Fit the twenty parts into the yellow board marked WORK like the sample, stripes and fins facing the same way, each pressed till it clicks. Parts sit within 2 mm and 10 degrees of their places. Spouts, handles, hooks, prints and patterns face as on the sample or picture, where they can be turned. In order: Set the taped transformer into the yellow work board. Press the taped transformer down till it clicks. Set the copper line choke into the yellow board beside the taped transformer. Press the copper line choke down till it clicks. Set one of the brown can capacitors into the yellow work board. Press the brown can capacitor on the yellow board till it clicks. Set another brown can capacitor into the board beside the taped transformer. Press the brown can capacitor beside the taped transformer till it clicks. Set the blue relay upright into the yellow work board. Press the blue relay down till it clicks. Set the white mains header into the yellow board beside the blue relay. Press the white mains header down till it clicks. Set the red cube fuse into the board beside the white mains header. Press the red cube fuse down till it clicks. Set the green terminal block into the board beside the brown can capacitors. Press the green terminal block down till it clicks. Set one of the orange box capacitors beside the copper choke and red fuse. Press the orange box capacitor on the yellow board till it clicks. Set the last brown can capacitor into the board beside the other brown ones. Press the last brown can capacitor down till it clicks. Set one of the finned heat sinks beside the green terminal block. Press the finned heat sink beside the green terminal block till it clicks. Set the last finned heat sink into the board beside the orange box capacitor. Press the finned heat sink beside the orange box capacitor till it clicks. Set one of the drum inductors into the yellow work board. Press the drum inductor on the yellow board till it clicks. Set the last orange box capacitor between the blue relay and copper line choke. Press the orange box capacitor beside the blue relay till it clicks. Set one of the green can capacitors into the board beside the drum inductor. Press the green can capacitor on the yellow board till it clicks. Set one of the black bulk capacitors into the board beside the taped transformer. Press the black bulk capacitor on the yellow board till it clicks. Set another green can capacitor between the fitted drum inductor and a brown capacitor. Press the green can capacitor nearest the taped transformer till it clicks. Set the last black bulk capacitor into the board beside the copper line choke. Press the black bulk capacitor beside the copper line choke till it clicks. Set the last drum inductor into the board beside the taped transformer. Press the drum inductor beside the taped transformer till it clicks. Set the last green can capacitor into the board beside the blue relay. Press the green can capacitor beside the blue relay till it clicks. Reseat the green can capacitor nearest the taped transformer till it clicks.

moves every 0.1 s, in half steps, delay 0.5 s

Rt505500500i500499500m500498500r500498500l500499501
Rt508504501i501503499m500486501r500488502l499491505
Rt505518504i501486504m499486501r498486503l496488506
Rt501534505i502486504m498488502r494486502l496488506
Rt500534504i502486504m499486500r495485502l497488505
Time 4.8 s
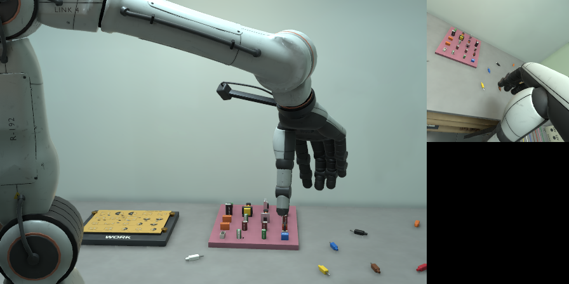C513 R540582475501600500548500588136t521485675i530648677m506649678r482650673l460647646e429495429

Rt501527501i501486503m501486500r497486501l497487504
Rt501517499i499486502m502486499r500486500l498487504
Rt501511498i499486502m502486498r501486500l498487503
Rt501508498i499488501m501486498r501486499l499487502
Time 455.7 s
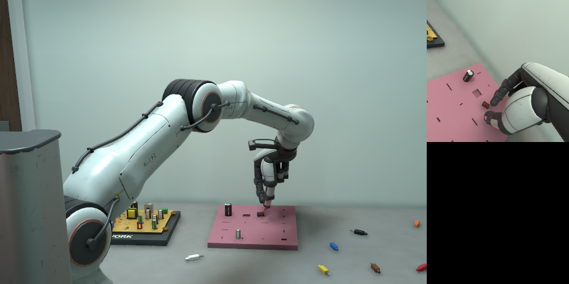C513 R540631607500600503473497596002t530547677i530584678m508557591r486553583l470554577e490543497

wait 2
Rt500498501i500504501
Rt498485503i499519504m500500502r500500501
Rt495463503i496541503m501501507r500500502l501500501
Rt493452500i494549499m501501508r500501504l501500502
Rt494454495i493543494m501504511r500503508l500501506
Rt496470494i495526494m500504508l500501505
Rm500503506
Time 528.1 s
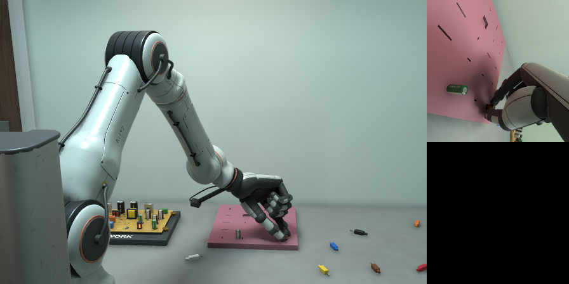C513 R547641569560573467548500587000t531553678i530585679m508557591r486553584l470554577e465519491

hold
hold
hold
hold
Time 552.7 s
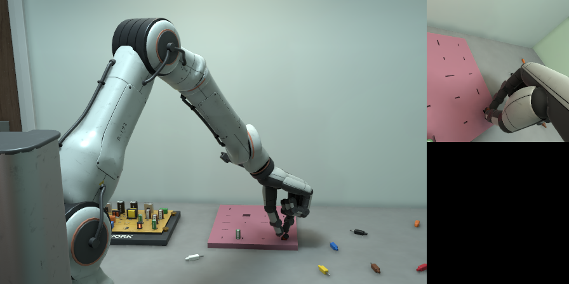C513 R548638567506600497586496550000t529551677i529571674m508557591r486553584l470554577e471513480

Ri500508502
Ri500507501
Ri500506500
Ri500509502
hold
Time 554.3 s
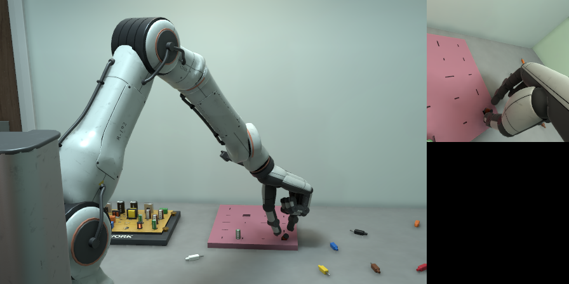C513 R548637567506600497586496550007t529544677i529588678m508557591r486553584l470554577e470513480

hold
hold
hold
hold
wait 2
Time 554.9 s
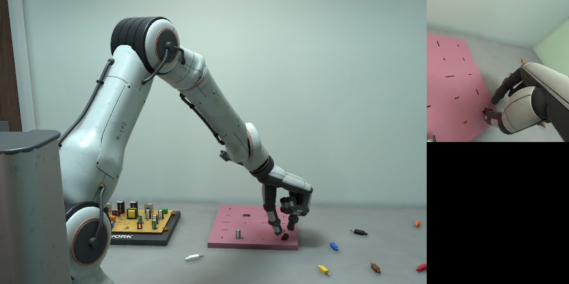C513 R548637567506600497586496550001t529551677i529591678m508557591r486553584l470554577e470513480

hold
R498496494503506500500
R497494490506514500500
R495494488508518501500
R494496490508516501500
R496506493504510502500
R499512496500504500500
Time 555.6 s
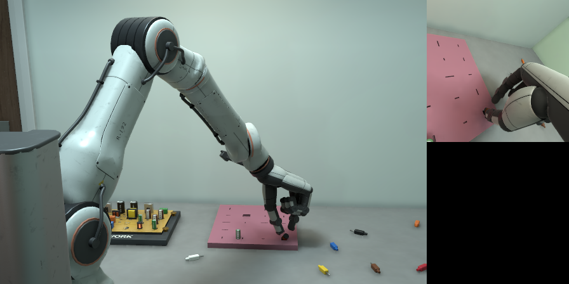C513 R548637567506600498587496549000t529553677i529592678m508557591r486553584l470554577e470512480

R499516498
R497514500
R499510498
R500506497
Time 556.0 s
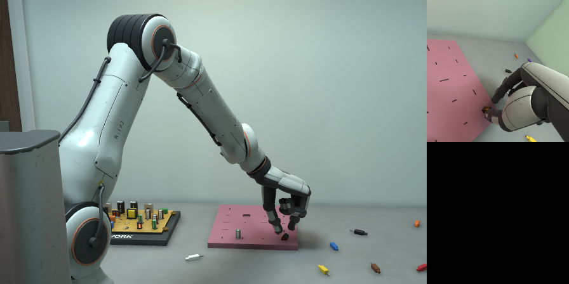C513 R547637565505600503592495539000t529553677i529592678m508557591r486553584l470554577e469512479

R500504497
R499502498
hold
hold
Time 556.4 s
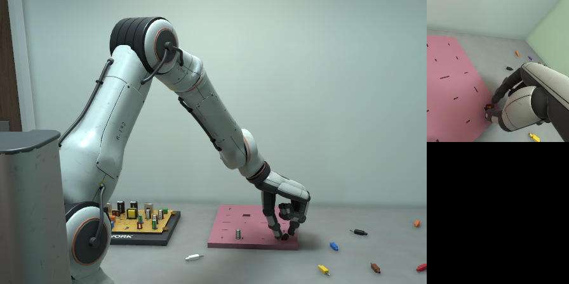C513 R547640566505600502592495538000t529553677i529592678m508557591r486553584l470554577e470513480

hold
R500498497
R503500497
hold
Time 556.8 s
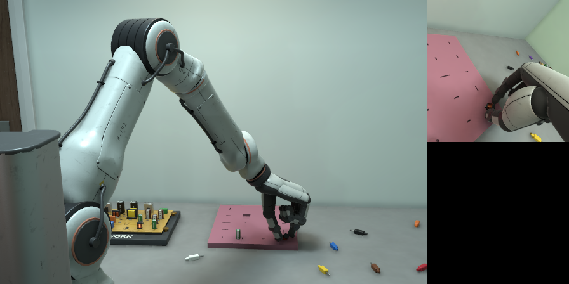C513 R547641566505600502592495538000t529553677i529592678m508557591r486553584l470554577e470513481

hold
Rt500501500
hold
Rt501501500
Rt501499500
Rt500497500
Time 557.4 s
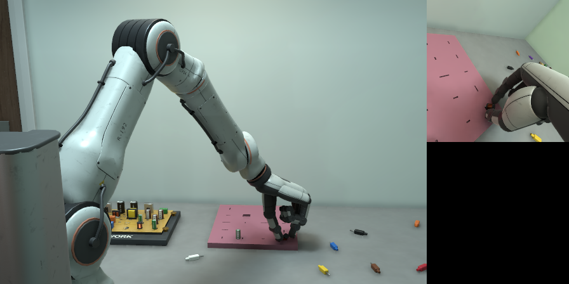C513 R547642565505600502592495538000t529553677i529592678m508557591r486553584l470554577e471513481

Rt500496500
Rt499499500
Rt501503500
Rt502506499i501498500
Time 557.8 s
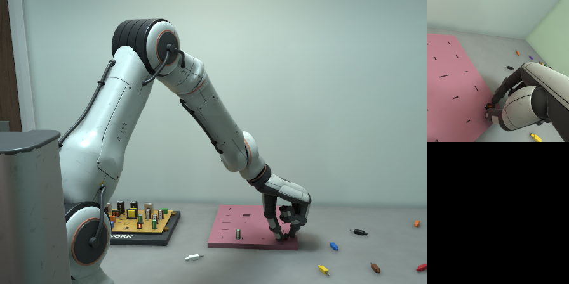C513 R547642565505600502592495538000t530553677i529592678m508557591r486553584l470554577e471513481

Rt502508498
Rt500502499i501498500
Rt498498500i500498500
Rt499495501
Rt500495501i500498500
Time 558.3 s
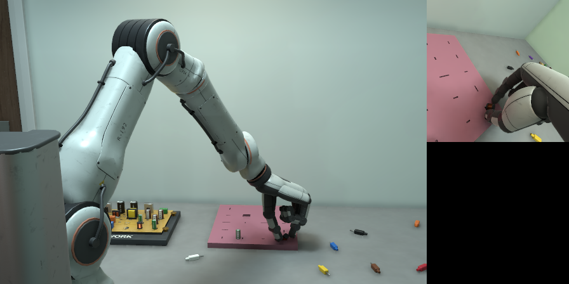C513 R547642565505600502592495538001t530552677i529592678m508557591r486553584l470554577e471513481

Rt499498501i500498500
Ri500497500
Rt499501500
Rt500502500i499497500
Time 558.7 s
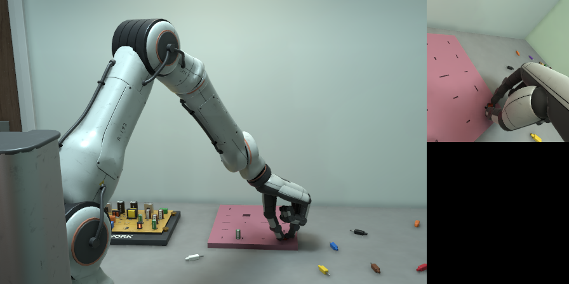C513 R547642565505600502592495538000t530555676i530589679m508557591r486553584l470554577e471514481

Rt501504499i499496499
Ri499495499
Rt501502499i500496499
hold
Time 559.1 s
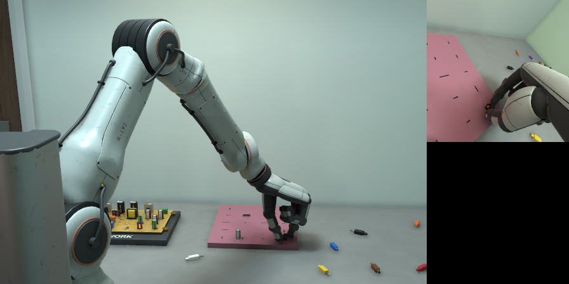C513 R547642565505600502592495538000t530552677i530587679m508557591r486553584l470554577e471513481

Rt501501499i501497499
Rt501502499i501498499
Rt501503499i501499499
hold
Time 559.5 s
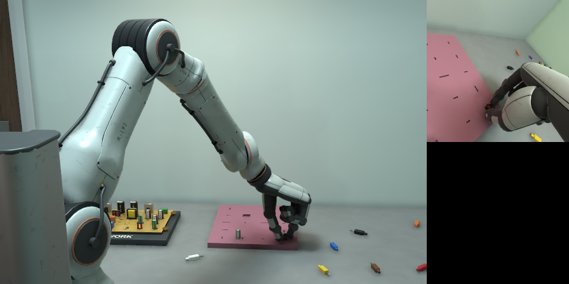C513 R547642565505600502592495538000t530553677i529585679m508557591r486553584l470554577e471513481

hold
hold
hold
hold
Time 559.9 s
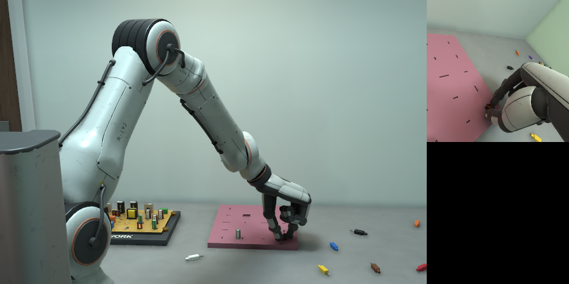C513 R547642565505600502592495538000t531552677i531585678m508557591r486553584l470554577e471514481

hold
hold
hold
hold
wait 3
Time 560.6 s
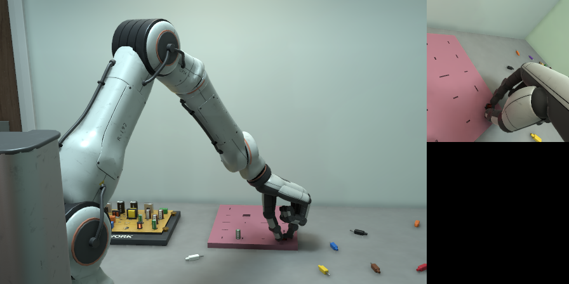C513 R547642565505600502592495538000t531553677i531586678m508557591r486553584l470554577e471514481

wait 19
R499496498
R500494497
R500492497
R499492496
R499490496
R500486497
R500484497
R499482498
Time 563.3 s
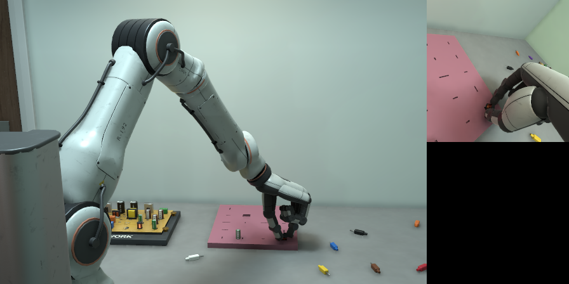C513 R547641565505600502592495538000t531553677i531586678m508557591r486553584l470554577e470513481

R499484498
R499488498
hold
hold
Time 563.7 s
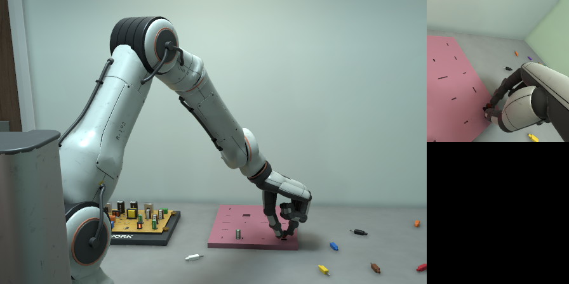C513 R548639565505600502592495538000t531553677i531586678m508557591r486553584l470554577e470512479

hold
hold
hold
hold
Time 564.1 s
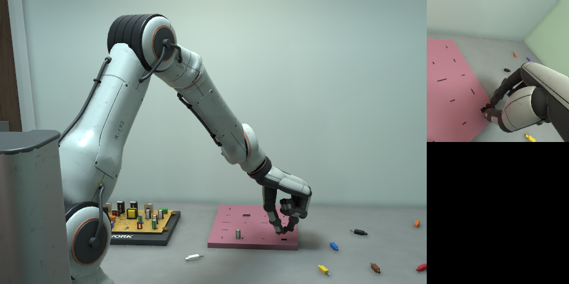C513 R547636565505600502592495538000t531553677i531586678m508557591r486553584l470554577e469511479

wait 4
R499466498
R499432498
R499414498
R499420498
R500422500
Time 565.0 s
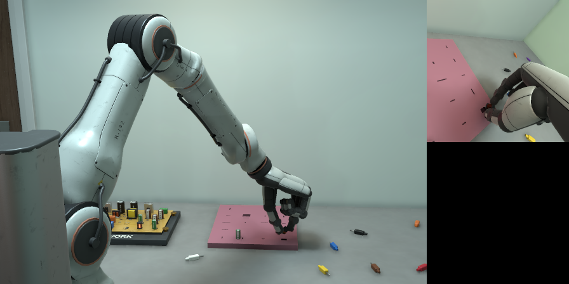C513 R547637565505600502592495538000t531553677i531586678m508557591r486553584l470554577e469511479

R499426498
R499452498
hold
hold
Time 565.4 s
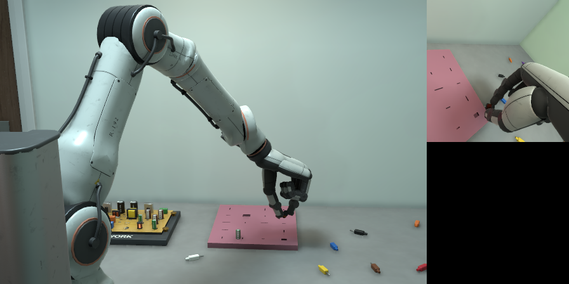C513 R547621565505600503592494538000t531553677i531586678m508557591r486553584l470554577e465507472

hold
R500498497
hold
R500498497
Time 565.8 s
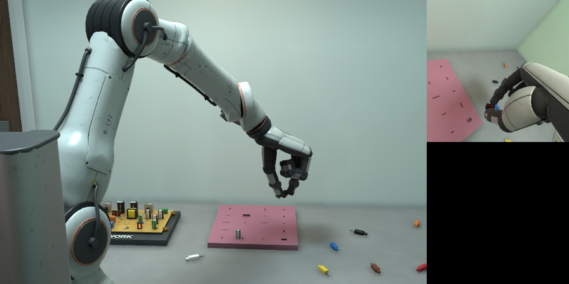C513 R547611565505600502592494538000t531553677i531586678m508557591r486553584l470554577e463504469

hold
R500498497
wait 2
R497502505496496498500
R493506514489492496500
R491512526482486494500
R484518537477480491500
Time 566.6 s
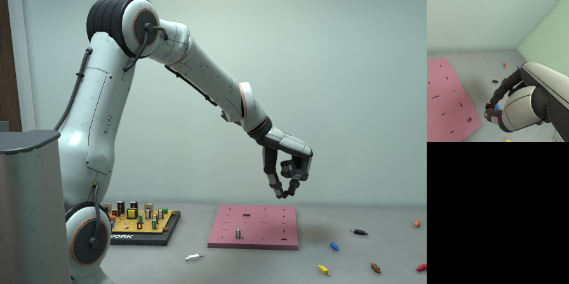C513 R548611565505600502592495538000t531553677i531586678m508557591r486553584l470554577e463504469

R480524548474478488500
R477530556473478486500
R476534559474478485500
R475536563476476484500
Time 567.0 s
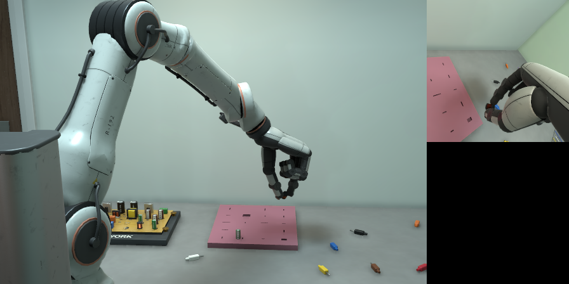C513 R547613568507600495590496544000t531553677i531586678m508557591r486553584l470554577e464506473

R473536562477476482500
R477534556479476481500
R479534549479476481500
R478534545479476481500
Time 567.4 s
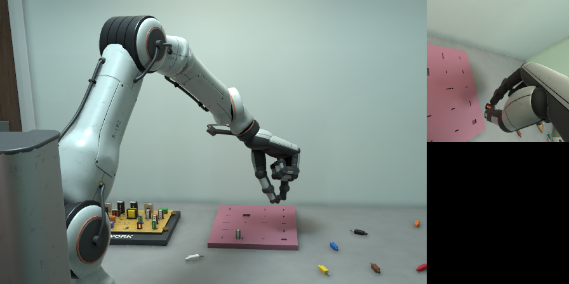C513 R543619579519595477581498559000t531553677i531586678m508557591r486553584l470554577e465515486

R480532538480476480500
R485530528483476480500
R490528519487480482500
R492526512490484485500
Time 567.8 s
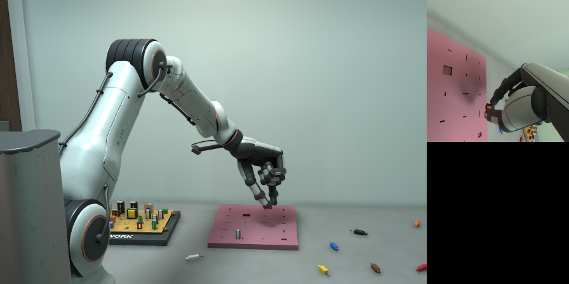C513 R539627591537586465569500573000t531553677i531586678m508557591r486553584l470554577e463525498

R494520505493488488500
R496518501496492493500
R497512500
R499508498
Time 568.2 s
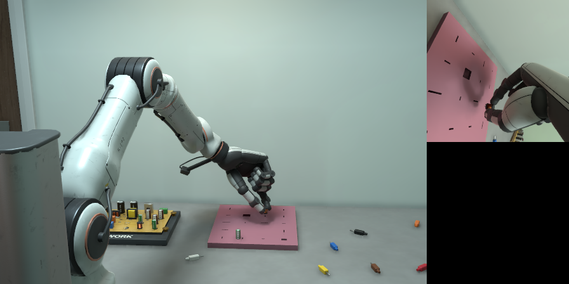C513 R536633598555574461556503583000t531553677i531586678m508557591r486553584l470554577e460533506

hold
hold
hold
R502500499
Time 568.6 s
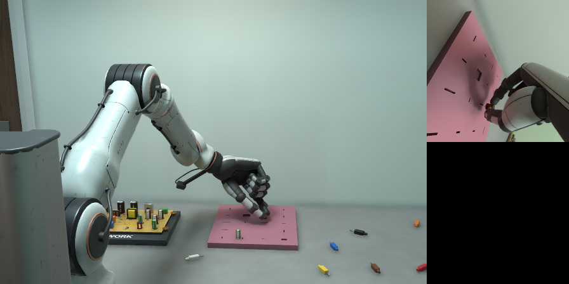C513 R536637599561569461551503586000t531553677i531586678m508557591r486553584l470554577e459535508

R503502500
R501502502
R500502500
hold
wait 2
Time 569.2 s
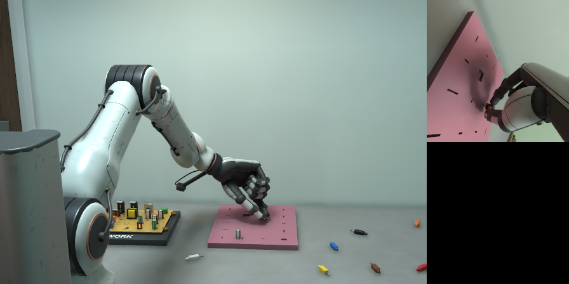C513 R536638599561569462551502586000t531553677i531586678m508557591r486553584l470554577e459536508

R499500498
R499502498
R500502497
R500502497
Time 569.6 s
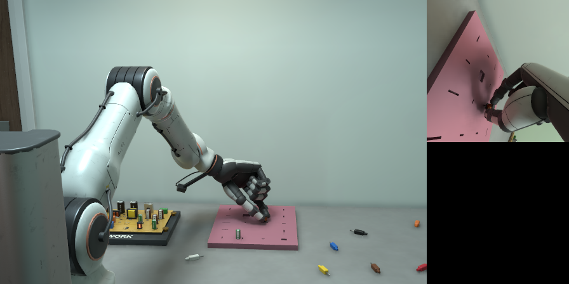C513 R536639599561569462551502586000t531553677i531586678m508557591r486553584l470554577e459536508

hold
hold
hold
hold
hold
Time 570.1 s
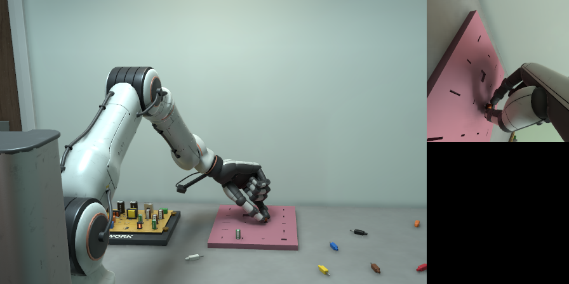C513 R536639599561569462551502586000t531553677i531586678m508557591r486553584l470554577e459537508

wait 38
R500500500
hold
R499500498t498500501i499498500
Rt499500501
Rt500501501
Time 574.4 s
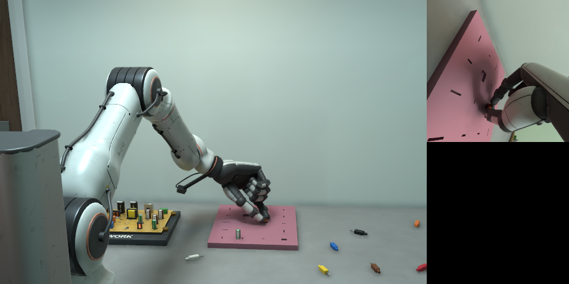C513 R536640599561569462551502586000t531553677i531586678m508557591r486553584l470554577e459537508

Rt501502500i499496499
Rt501502499
Rt500498500
hold
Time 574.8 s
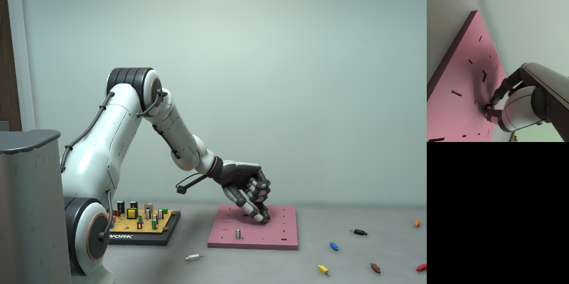C513 R536640599561569462551502586000t530552678i530586679m508557591r486553584l470554577e459537509

hold
Rt498503499i501500500
Rt499503499i501502500
Rt500503499
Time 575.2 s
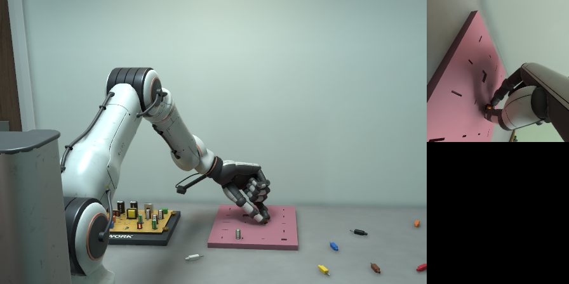C513 R536640599561569462551502586000t531551678i530585678m508557591r486553584l470554577e459537509

Rt501503499
Ri500498499
Rt501503499i499496499
hold
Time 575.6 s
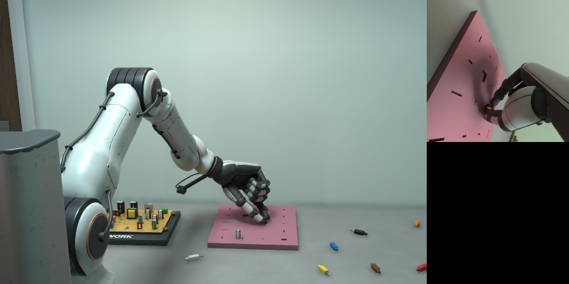C513 R536640599561569462551502586000t530551678i530585679m508557591r486553584l470554577e459537509

hold
hold
Rt498500500i500498500
Rt499500500i500497499
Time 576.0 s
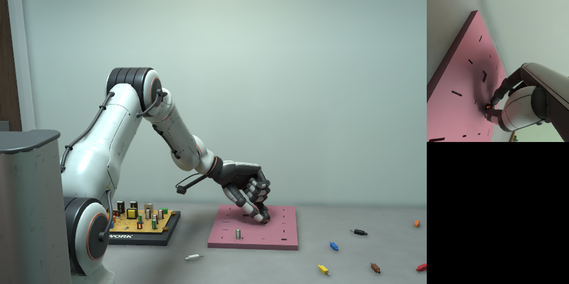C513 R536640599561569462551502586000t531553677i530586678m508557591r486553584l470554577e459537509

Rt501501500
Rt501503500i501496499
Rt501505499
Rt501506499i500497500
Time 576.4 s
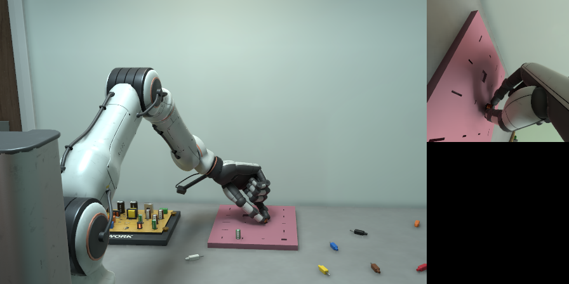C513 R536640599561569462551502586000t531552677i530586678m508557591r486553584l470554577e459537509

hold
hold
hold
hold
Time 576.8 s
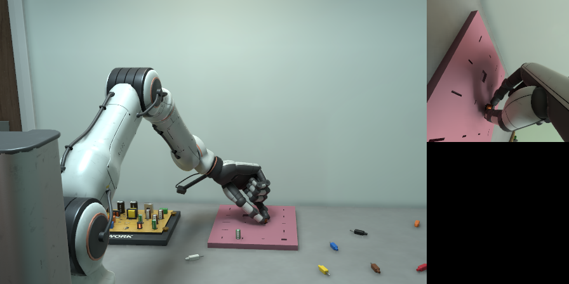C513 R536640599561569462551502586000t531552678i531585678m508557591r486553584l470554577e459537509

hold
hold
hold
hold
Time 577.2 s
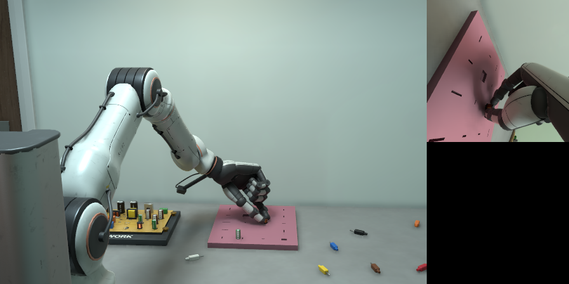C513 R536640599561569462551502586000t531553678i530585679m508557591r486553584l470554577e459537509

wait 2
Rt503498499i500503500
Rt505498499i500502500
Rt507498499i500502500
Rt501496500i500501500
Rt497495500
Rt494494501
Rt494494501
Rt497497501i500501500
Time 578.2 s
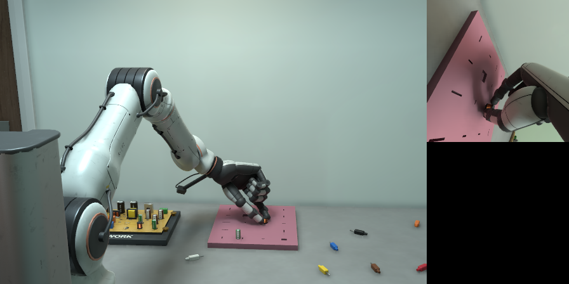C513 R536640599561569462551502586000t535552677i530587679m508557591r486553584l470554577e459537509

Rt499499500i499502500
Rt500501500
Ri500502500
hold
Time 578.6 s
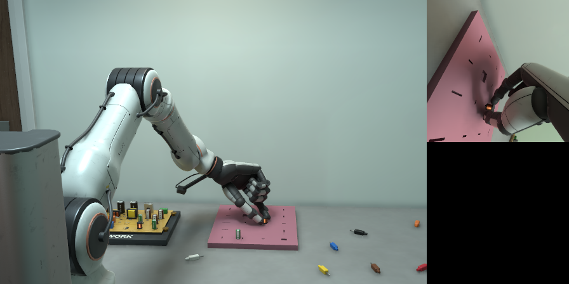C513 R536640599561569462551502586006t530546677i530588679m508557591r486553584l470554577e459537509

hold
hold
Ri500499499
hold
hold
